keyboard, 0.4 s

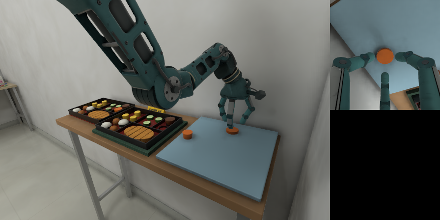R 223 293 559, 0 100 0, -100 0 3, 49, tips 0 -33 152, 28 16 152, -29 17 152. Base. Camera 345, -3 38 92, 100 9 0

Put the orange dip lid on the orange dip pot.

> f23
